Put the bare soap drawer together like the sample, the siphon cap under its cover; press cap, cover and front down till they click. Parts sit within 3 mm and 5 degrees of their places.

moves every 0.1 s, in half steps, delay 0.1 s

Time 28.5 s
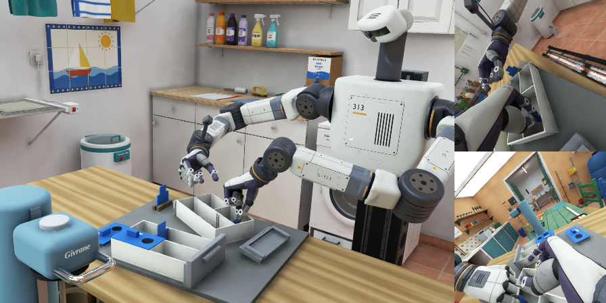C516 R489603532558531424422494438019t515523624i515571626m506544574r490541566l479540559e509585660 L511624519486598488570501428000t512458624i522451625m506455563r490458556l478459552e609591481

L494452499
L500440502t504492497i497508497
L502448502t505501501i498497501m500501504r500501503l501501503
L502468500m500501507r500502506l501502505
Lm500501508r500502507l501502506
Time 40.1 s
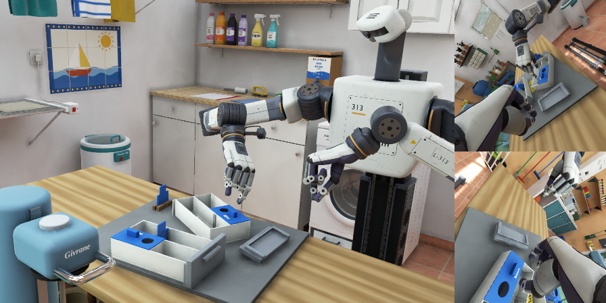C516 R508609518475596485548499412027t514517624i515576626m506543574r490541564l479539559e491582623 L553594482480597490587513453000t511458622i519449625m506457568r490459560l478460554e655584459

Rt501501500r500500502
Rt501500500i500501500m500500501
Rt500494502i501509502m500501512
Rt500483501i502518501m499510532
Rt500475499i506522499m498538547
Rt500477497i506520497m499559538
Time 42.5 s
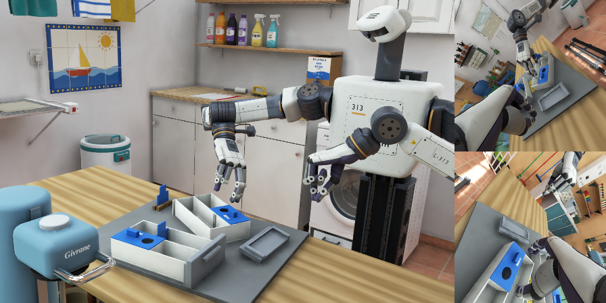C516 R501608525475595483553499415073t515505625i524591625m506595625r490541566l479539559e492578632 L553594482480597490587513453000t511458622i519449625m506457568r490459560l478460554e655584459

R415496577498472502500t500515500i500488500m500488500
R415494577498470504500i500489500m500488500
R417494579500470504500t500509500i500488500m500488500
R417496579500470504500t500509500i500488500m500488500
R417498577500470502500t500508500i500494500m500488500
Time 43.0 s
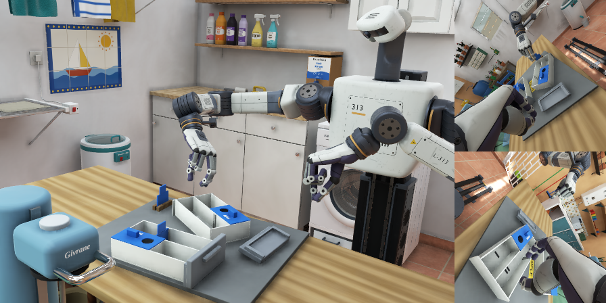C516 R478607547478595476573499432036t515522625i524572626m506575626r490541566l479539559e497568648 L553594482480597490587513453000t511458622i519449625m506457568r490459560l478460554e655584459

R415504577500472502500t500504500i500495500m500495500
R418510570500476504500t500503500m500495500
R432524551500482504500t501504499i500496499m500499499r500500499
R453532529502488502500t500500499i500499500m500499500r500499500
R477526512502494500500t501500500m500498500
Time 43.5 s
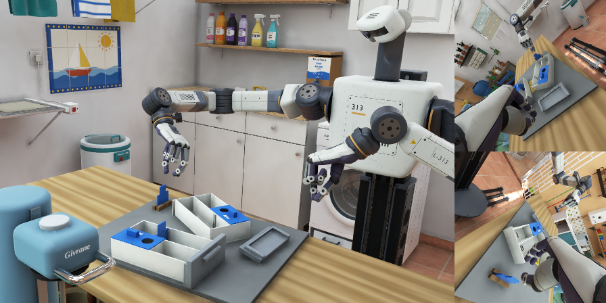C516 R459610563482594470585500448020t515530624i524564625m506566625r490541566l479539559e497570647 L553594482480597490587513453000t511458622i519449625m506457568r490459560l478460554e655584459

R492510503t500499500
hold
hold
hold
R495514493500498500500e495504489
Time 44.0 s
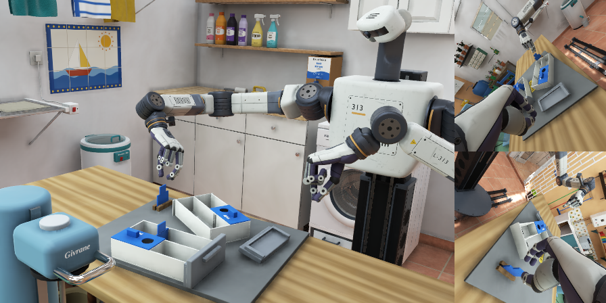C516 R457612564482594471586500449020t515530624i524565626m506564625r490540566l479539559e496570647 L553594482480597490587513453000t511458622i519449625m506457568r490459560l478460554e655584459

R491526487502494500500e492512479
R492536485
R493534487t500504500i500494500m500495500
R495530491
R497522494i500494500m500495500
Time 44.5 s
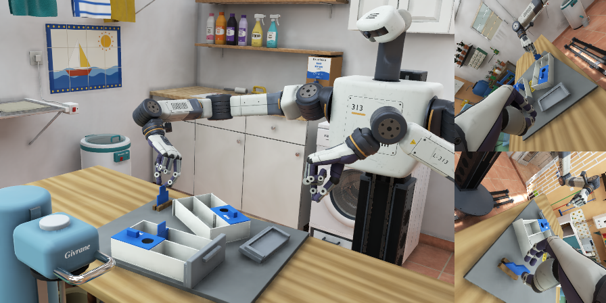C516 R456618561483594471587501451018t515530624i524564626m506563625r490540566l479539559e495573643 L553594482480597490587513453000t511458622i519449625m506457568r490459560l478460554e655584459

Rt500504501i500494500m500495500
R498504500t500503500i500494500m500495500
Rt500504500i500494500m500495500
Rt500506500i500495500m500494500
R500500500
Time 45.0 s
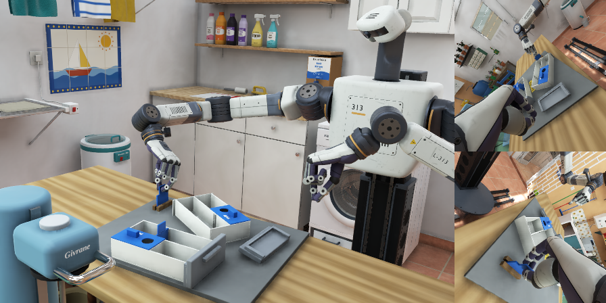C516 R455621561483594471587501452004t515536624i524554626m506555626r490540566l479539559e495574642 L553594482480597490587513453000t511458622i519449625m506457568r490459560l478460554e655584459

Rt500504499i499496499m500498499r500501500
Rt501510496i498493497m499496497r500501498l500501498
R500494500t502516493i497491496m499494495r500500497l501500497
R500478500t502517493m499493496r500500497l501500497
R502456496500502500500t502518493i497490496m500492496r500500497l501500497
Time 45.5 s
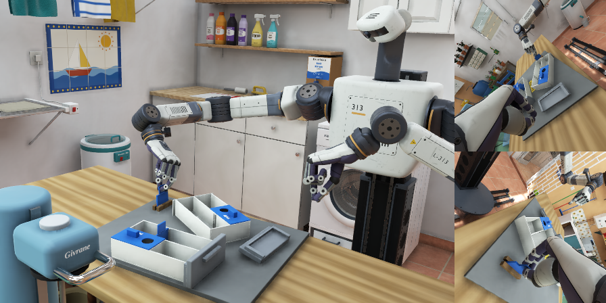C516 R455620561483594471587501451000t515537625i524552626m506552625r490540565l479539558e495574642 L553594482480597490587513453000t511458622i519449625m506457568r490459560l478460554e655584459

R507436491500506500500i498489496r500500497
R521428476500514500500r500500497l500500498
R539428454500520500500r500500497l500500498
R557442434502526500500
R569460421502530502500r500501497l500501498
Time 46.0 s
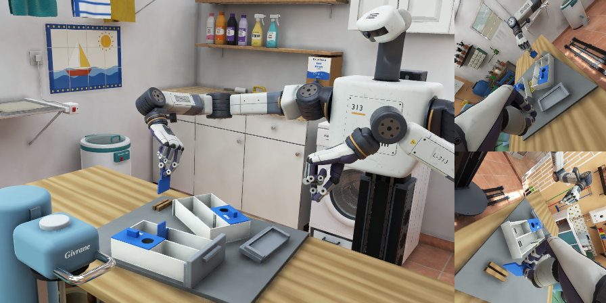C516 R460604555480594473582501443000t515538624i525551626m507553625r490540560l479539554e494571642 L553594482480597490587513453000t511458622i519449625m506457568r490459560l478460554e655584459

R574476415502534502500
R574484415500534500500
R574490415500534500500m498491496r499501498l500501499e488510462
R574494415500532502500e485512450
R571502417502530502500e485516438
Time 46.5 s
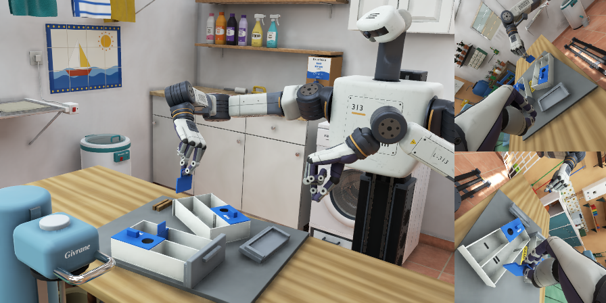C516 R476599536473594481565503424000t515538624i525551626m507553625r490541557l479540552e493573637 L553594482480597490587513453000t511458622i519449625m506457568r490459560l478460554e655584459

R569516419500526500500
R553528437500520500500r500502499l500501499
R530536465500512500500
R511530489
R502518498
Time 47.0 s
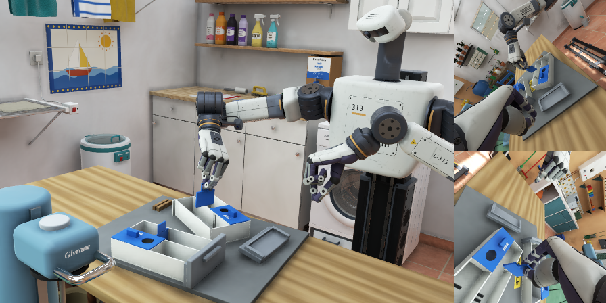C516 R490604519469594488548505413000t515538624i525551626m506553626r490543556l478542551e490578624 L553594482480597490587513453000t511458622i519449625m506457568r490459560l478460554e655584459

hold
R500500500
hold
R500500500498500500500
R500496502492502495500
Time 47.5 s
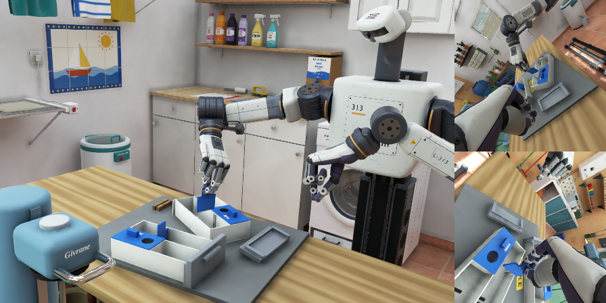C516 R491606519469594487548504413000t515538624i525551626m506553626r490543555l478542550e490579624 L553594482480597490587513453000t511458622i519449625m506457568r490459560l478460554e655584459

R498494502487504493500t503518494i496490496
R498500504485506490500
R498508502485506490500
hold
hold
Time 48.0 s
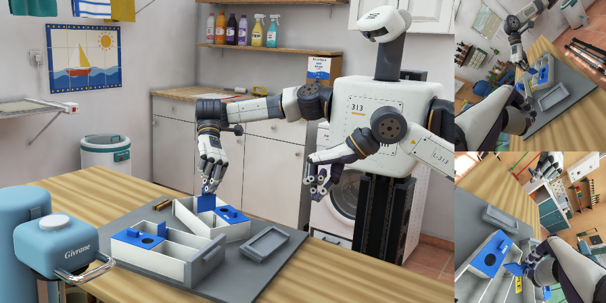C516 R491606519474594479545492411000t515538624i524551626m506552626r490543555l478542550e492579630 L553594482480597490587513453000t511458622i519449625m506457568r490459560l478460554e655584459

R500500500498500500500
R500500500
hold
hold
R498500500502498500500
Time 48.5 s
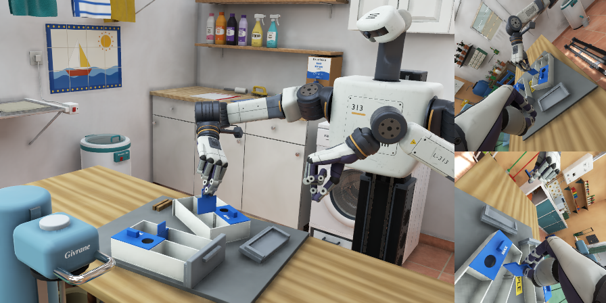C516 R491606520475594478545491411000t515538625i524551626m506552626r490543555l478542550e492579630 L553594482480597490587513453000t511458622i519449625m506457568r490459560l478460554e655584459

R498500500504496500500
R500502500
R500506500
R500510500
R500512500
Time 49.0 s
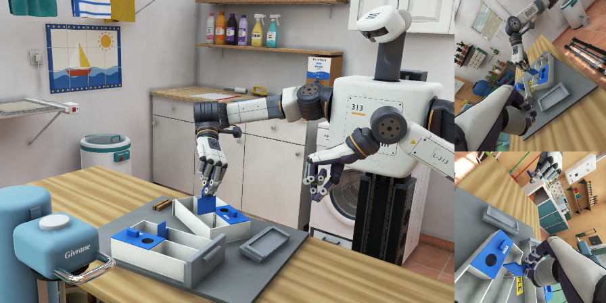C516 R490607520475594479546492412000t515538625i524551626m506552626r490543555l478542550e492579630 L553594482480597490587513453000t511458622i519449625m506457568r490459560l478460554e655584459

R500514500
R500514500
R500514500
R500512500
R500510500
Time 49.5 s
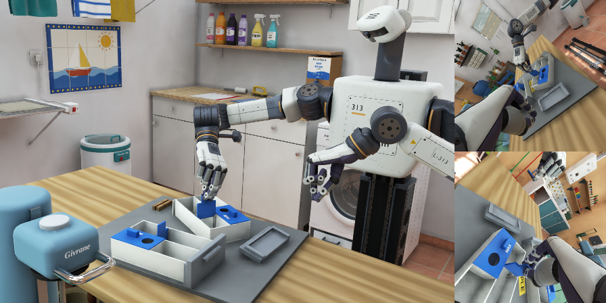C516 R490611519475594479546492412000t515538625i524551626m506552626r490543555l478542550e492580630 L553594482480597490587513453000t511458622i519449625m506457568r490459560l478460554e655584459

R500506500
hold
hold
hold
R500512500
R500526500
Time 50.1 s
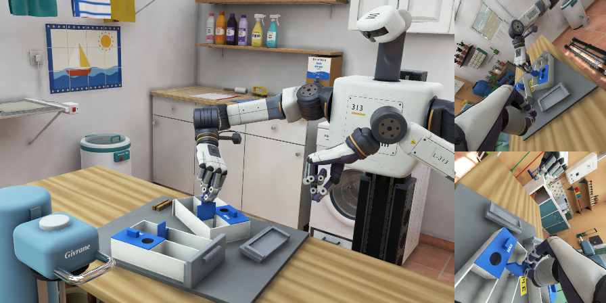C516 R490612519475594479546492412000t515538625i524551626m506552626r490543555l478542550e492580630 L553594482480597490587513453000t511458622i519449625m506457568r490459560l478460554e655584459

R500534500
R500532500502498498500
R500526500
R500522500500500500500
R500514502t504518493
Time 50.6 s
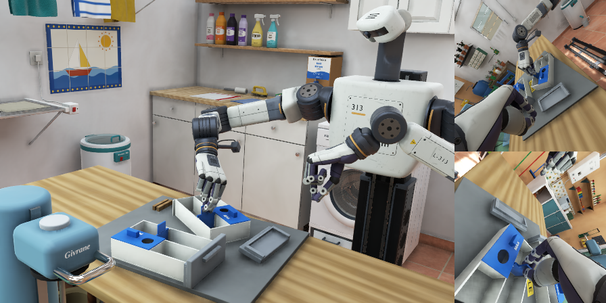C516 R490619519476595479547493412000t515538625i524551626m506552626r490543555l478542550e493582630 L553594482480597490587513453000t511458622i519449625m506457568r490459560l478460554e655584459

hold
Lt502499499
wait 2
R500500500t502509497i498494498m500496498
R498498500t499500500i500499500m500499500
Rt500498500i500502500m500502500 Lt502498500
Rt500496500i500505500m500504500
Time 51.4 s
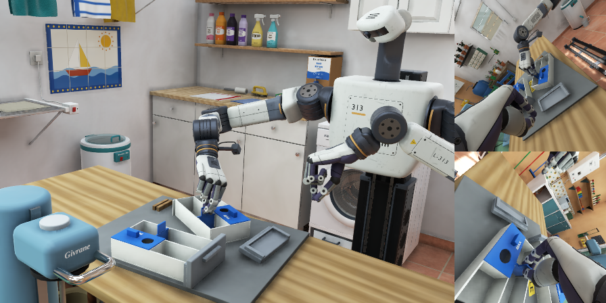C516 R490620520475595479547493412001t515537625i524552626m507553626r490543555l478542550e493583631 L553594482480597490587513453000t511458622i519450625m506457568r490459560l478460554e655584459

R500500500t500491499i500514500m500511499r500499502l500499501
Rt500491499i500513498r500496503l501498505
Rt500495500i500512498m500507500r500499505l500499504
Rt500500501i500504499m500502500r500499504l501498504
Rt500502500i500500501r500500507l501499504
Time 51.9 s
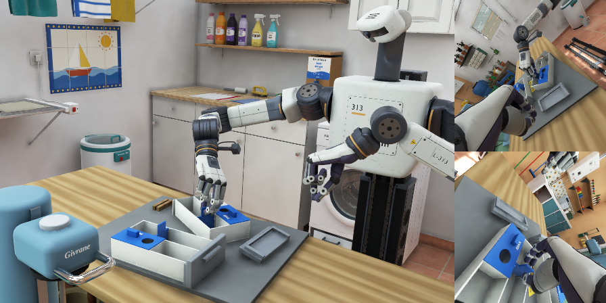C516 R490620520475595479547493412022t515528624i524565625m507564625r490541560l478540554e493583631 L553594482480597490587513453000t511458622i519449625m506457568r490459560l478460554e655584459

Rt500502500r500499505l501499504
Ri500498500r500500504l500500503 Lt502500500i501499500m500500501
Rr500500502l500500502 Lt501509502i501484503m500501511r500500501
Lt498533504i501467504m499491536r500500502l501500501
Lt502546502i504450499m499463553l501501502
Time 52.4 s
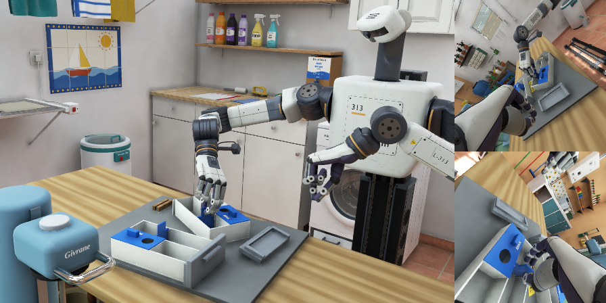C516 R490620520475595479547493412018t515530624i524563626m507564625r490540566l478539559e493583631 L553594482480597490587513453000t512462623i520442627m506458574r490459560l478460554e655584459

Lt502546498i504463497m500439545r500500502l501501504
Lm501445522r500500502l500501504
Lt502514497i502489497m501468504r500500502
Lm501488499r500500502
Li500496499r500500502
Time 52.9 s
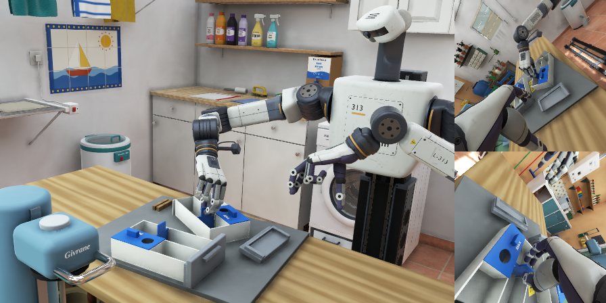C516 R490620520475595479547493412018t515530624i524563625m507564625r490540566l479539559e493583631 L553594482480597490587513453096t514513623i524396625m506396625r490459564l478461559e655584459

R500490500 L490508503502500500500t500488502i500507502m500511500r500501502
R500472500 L469524507504502500500i499508502m500512500
R502452502495494491500 L447540510508506499500t500495501i499505501m500503500
R503438508487484474500 L432552513510508499500t501495501i499502499m500501500r500500499l501500499
R504434517480476462500t500495500i500506500m500505500 L426558514512510497500t501498500i500502498m500502500r500499500l501500500
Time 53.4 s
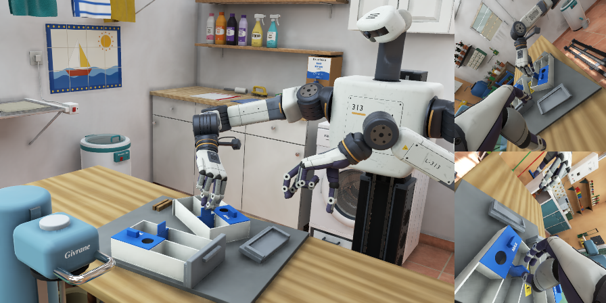C516 R491613520479595476549489413018t515530624i524563625m507564625r490540566l479539559e493581632 L546599484480598494586515451085t514504625i523404627m506402625r490460566l478461559e648588461

R510438521476472457500 L424560516514510498500t501496501i500493498
R516450524475470457500 L426562516516510500500t500493501i500495499m500505500r500499498l500500498
R521458524475470455500 L430566515514510500500t500500499i500500499m500501500r500500501l500500501
R523462527475470455500e507518507 L442564512512508499500i500503499r500500501l500500501
R527462531475472455500 L461556510508506499500
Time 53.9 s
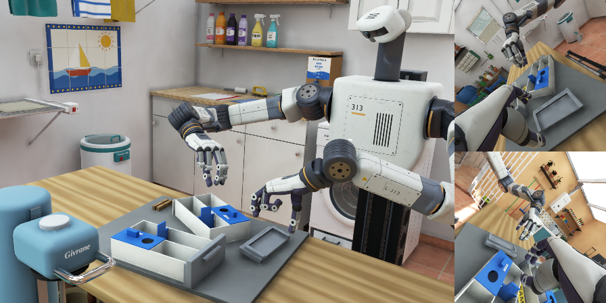C516 R495600524517590459557457430028t515525624i524569625m507568625r490540566l479539559e494582635 L530613488482598507582519447078t515497626i523401626m506407625r490459565l479461558e635594467

R529462531478474459500 L479538506
R531462530482478466500 L492518503i501502500
R524472523486484476500e508522499 L498504500500500502500
R513486511e506516499
hold
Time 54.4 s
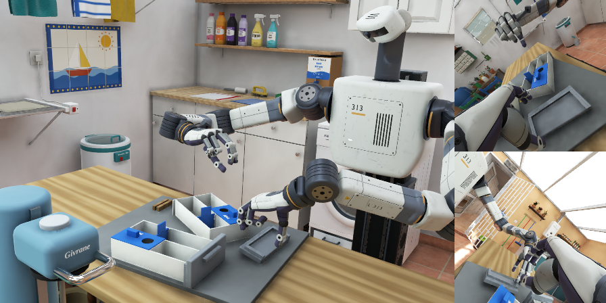C516 R503590531552570451551429452029t515525624i524569626m507569625r490540566l479539559e496588636 L524621489482598511581521445080t515501624i524405625m506406625r490459566l479461560e630597471

hold
hold
L498516502500500498500
L496532504
L493542505500500498500
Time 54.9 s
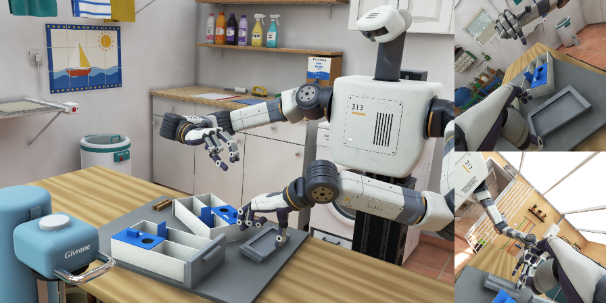C516 R504590531553570451551428452029t515525624i524569626m507569625r490540566l479539559e496588636 L524623489483598511581521445079t515501624i524406625m506406625r490459566l479461560e630597471

L494540503t500493500i500506500m500505500
L494534503
L496526502t500493500m500505500
L498514502t500494500i500506500m500505500
Lt500494500m500505500
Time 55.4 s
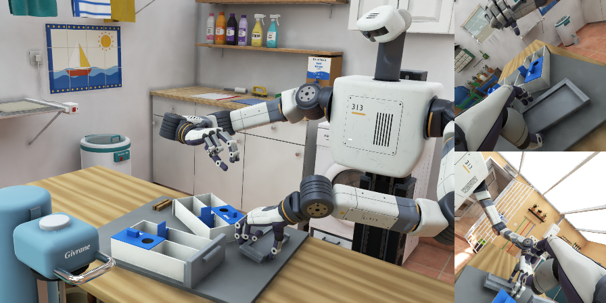C516 R504590531553570451551428452029t515525624i524569626m507569625r490540566l479539559e496588636 L523631490483598511581520445066t515493624i524412625m506412625r490459566l479461560e629601474

Lt500495500i500506500m500505500
Lt500498500i499501500m500501500
Lt500489500i499505500m500504499r500500498l500500499
Lt501480499i499509500m500508499r500500497l500500497
Lt501474497i499512499m500511498l501500497
L500492500r500500497
R504504496 L500480500i499513499m500512498r500500497l501499497
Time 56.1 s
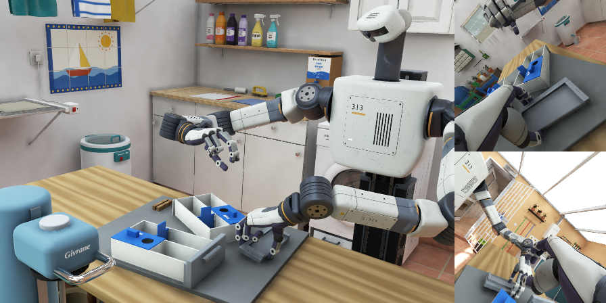C516 R504590531553570451551428452029t515525624i524569626m507569625r490540566l479539559e496588636 L523631490483598511581520445060t515490624i524415625m506414625r490459564l479461557e629601474

R507506495 L498460504506502505500
R509510493 L495438510513506513500r500500497
R509510493 L487428523519510524500r500500497l500500498e500502500
R509510493 L478432536527512533500
R509510493 L470442551530514535500r500499497l500500498
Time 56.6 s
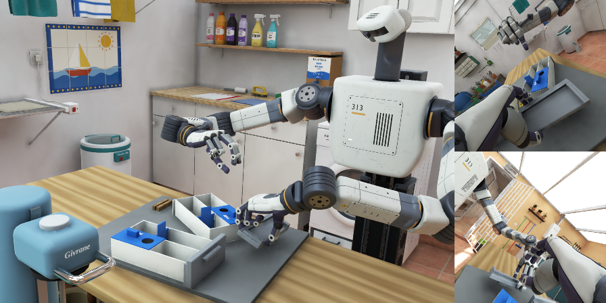C516 R505592530552570451551428452029t515525624i524569626m507569625r490540566l479539559e497589635 L521619494473594521575534444060t515490624i524415625m506414625r490459560l479460554e629601474

R507510493 L463450560530514535500
R507510495 L463458558525512531500
R507510495 L469468549520508522500t502476496r499499498l500499499
R507508495 L480478532513504513500
R505506494 L492490517
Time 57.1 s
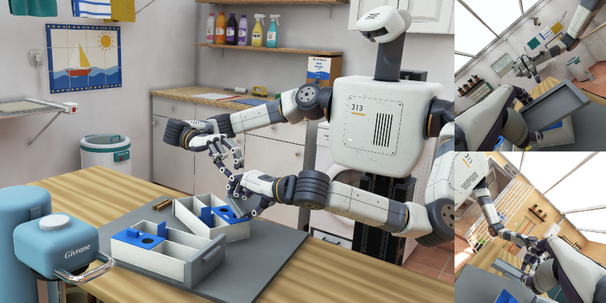C516 R507594528553570451551428452029t515525624i524569626m507569625r490540566l479539559e497591634 L512608508454578543558562447060t515490624i524415625m506414625r490458557l479459552e623608482

hold
R502502498 L500500500
hold
hold
hold
R509512493498498502500
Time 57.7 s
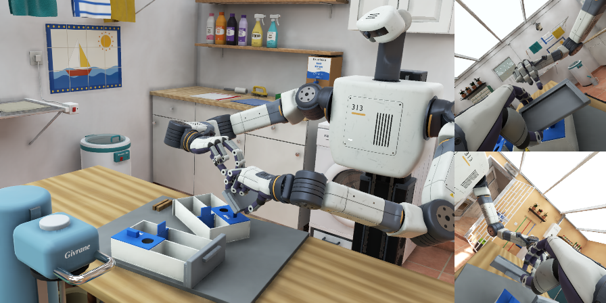C516 R507595528553570451551428452029t515525624i524569626m507569625r490540566l479539559e497591634 L511607509453577544557564448060t515490624i524415625m506414625r490458556l478459551e622608483

R516524486496496504500
R520532482496496504500
R518528482t500505500i500494500m500495500 Lt503476497m499512498r500499500l500499499
R518524484
R515518488t500505500i500494500m500495500
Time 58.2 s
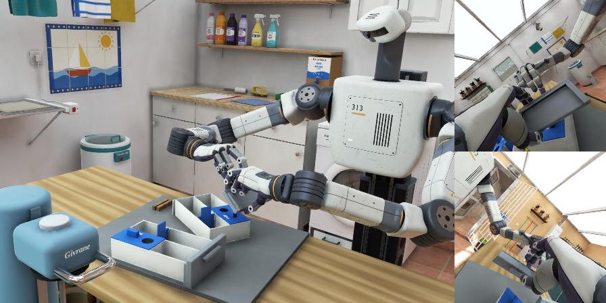C516 R511601524552570451553428455024t515527624i524567626m507566625r490540566l479539559e498596631 L511607509453577544557564448060t515490624i524415625m506415625r490458556l478458551e622608483

R509510493t500504500i500494500m500495500
Rt500504500i500494500m500495500
Rt500504500i500494500m500495500
Rt500500499i499499500m500495500
R500500500t500500499m500495500
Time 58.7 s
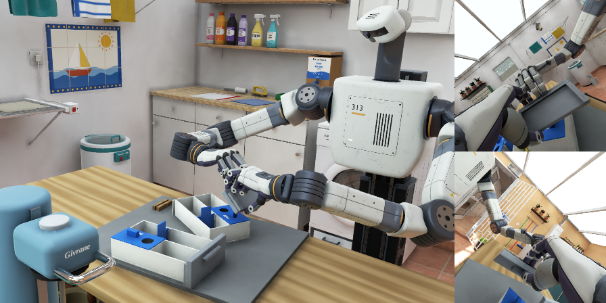C516 R513603523552570451553428455014t515531625i524560626m507559625r490540566l479539559e498597631 L511607509453577544557564448060t516490624i524415625m506415625r490457556l478458551e622608483

Rt500504499i499496499m500499500
Rt501509498i500494498m499498498r500500499l500500499
Rt501513497i499492498m499497497r500500497l501500497
Rt501513497i499493498m499494497
Rr500500497 Lt501487499i500506500m500506500
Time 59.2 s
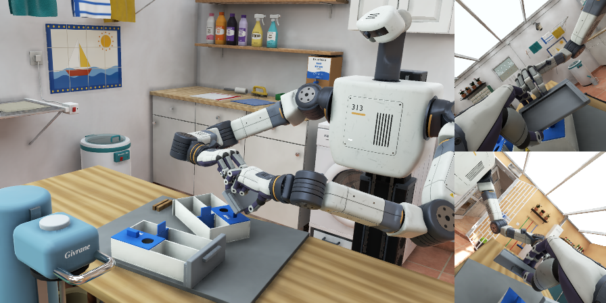C516 R513603523552570451553428455010t515533624i524557626m506558625r490540564l479539557e498597630 L511607509453577544557564448060t516491624i524415625m506415625r490457556l478458551e622608483

Rr500500497l501501497 Lt501500500i500499500m500501500
Lt500502500i500498500m500498500
Rr500500497 Lt500504500i500496500m500496500
Rr500500497l500500498 Lt500510500i500490500m500489500r500501502l500501501
Lt500510500i500492500r500502504l501503503
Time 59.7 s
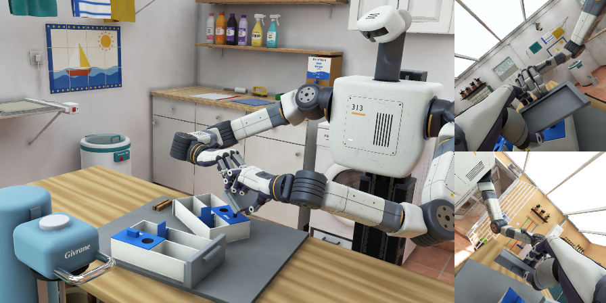C516 R513603523552570451553428455010t515533625i524557626m506558625r490540560l479540554e498597630 L511607509453577544557564448070t515496624i524410625m506410625r490457556l478458551e622608483

Rm500495498r500501497l500500498 Lt500506500i500496500m500495500r500501503l500501504
Lr500501506l501502504
L504494496t500499500m500502500l501501506
Rr499501499l500501499 L511484491r500501505
R491496509504502502500e495482510 L518470482r500501503
